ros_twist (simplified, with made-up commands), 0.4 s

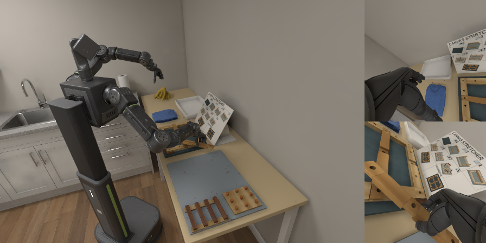R 408 -480 897, -5 -5 -100, 100 2 -5, 25, tips 13 21 104, 17 58 106, 3 58 105, -10 57 102, -23 55 92. L 551 -91 1277, 0 0 -100, -100 0 0, 81, tips 13 10 103, 18 -89 104, 3 -90 105, -11 -90 102, -24 -88 86. Base. Camera -558 -986 1682, 74 48 -48, 50 -86 -8

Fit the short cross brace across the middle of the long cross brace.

right_twist: {linear: {x: 0.101, y: 0.168, z: 0.001}, angular: {x: 0.00, y: 0.08, z: 0.69}}
right_gripper: {position: 0.010}
right_thumb: {thumb_x: 0.000, thumb_y: 0.000, thumb_z: 0.000}
right_index: {index_x: 0.000, index_y: 0.000, index_z: 0.000}
right_middle: {middle_x: 0.000, middle_y: 0.000, middle_z: 0.000}
right_ring: {ring_x: 0.000, ring_y: 0.000, ring_z: 0.000}
right_little: {little_x: 0.000, little_y: 0.000, little_z: 0.000}
left_twist: {linear: {x: 0.001, y: 0.000, z: 0.000}, angular: {x: 0.00, y: 0.00, z: 0.00}}
left_gripper: {position: 0.081}
left_thumb: {thumb_x: 0.000, thumb_y: 0.000, thumb_z: 0.000}
left_index: {index_x: 0.000, index_y: 0.000, index_z: 0.000}
left_middle: {middle_x: 0.000, middle_y: 0.000, middle_z: 0.000}
left_ring: {ring_x: 0.000, ring_y: 0.000, ring_z: 0.000}
left_little: {little_x: 0.000, little_y: 0.000, little_z: 0.000}
cmd_vel: {linear: {x: 0.000, y: 0.000}, angular: {z: 0.000}}
